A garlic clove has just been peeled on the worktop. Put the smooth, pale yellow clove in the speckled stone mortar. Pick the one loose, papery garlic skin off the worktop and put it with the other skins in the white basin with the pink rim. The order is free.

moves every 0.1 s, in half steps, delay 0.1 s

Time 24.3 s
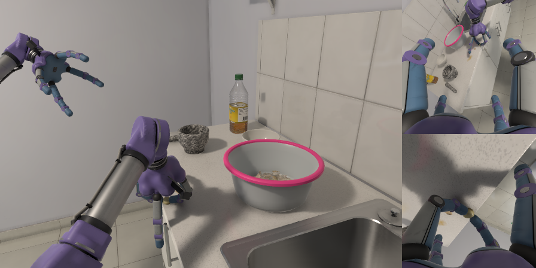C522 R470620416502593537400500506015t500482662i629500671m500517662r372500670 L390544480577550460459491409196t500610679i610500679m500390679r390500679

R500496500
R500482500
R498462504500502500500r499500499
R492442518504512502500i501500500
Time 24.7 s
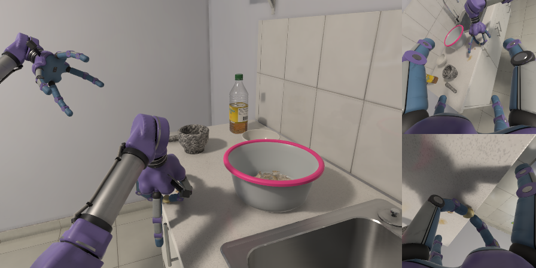C522 R470616416502593537400500506015t500482662i630500669m500517662r371500669 L390544480577550460459491409196t500610679i610500679m500390679r390500679

R489432537506520502500t500502499r499500500
R489432563506520501500
R496438585510516498500i498500501m500497498r502500502
R504448597510512496500t500503499i497500501r505500503
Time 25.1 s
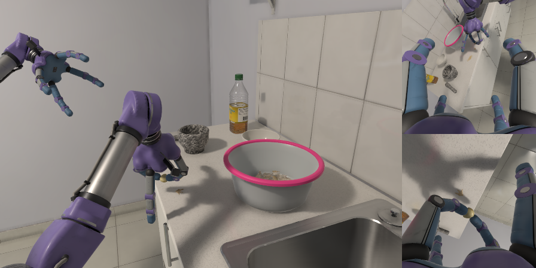C522 R468602428507591542402498519015t500482662i631500670m500517661r370500669 L390544480577550460459490409196t500610679i610500679m500390679r390500679

R514458600509508493500i497500502
R523464603508504492500t500503498i496500502r504500502
R529470606508504491500m500497499r501500501
R531472605509504489500i499500501
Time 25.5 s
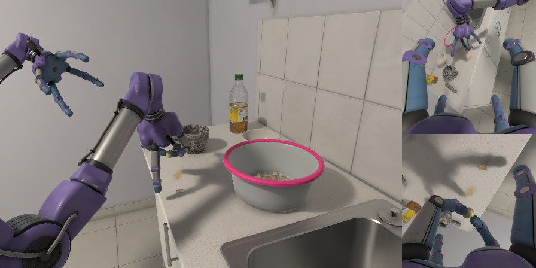C522 R473594450512588546403501523014t500483663i625500672m500516661r374500672 L390544480577550460459490409196t500610679i610500679m500390679r390500679

R532474603510504487500r499500499
R531474605510502487500t500503498i501500499m500496498
R530476604512502488500
R530474604513504486500
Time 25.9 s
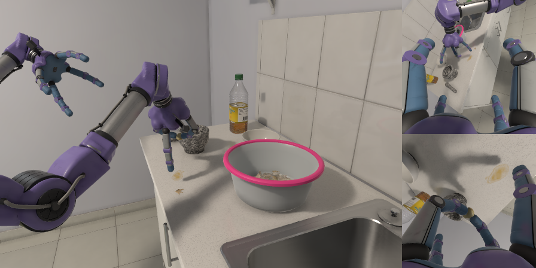C522 R479588473518584551403506525013t500483663i626500672m500516661r374500671 L390544480577550460459491409196t500610679i610500679m500390679r390500679

R529474601513504486500
R524476593512504488500
R523480584512504488500
R521488572512504488500
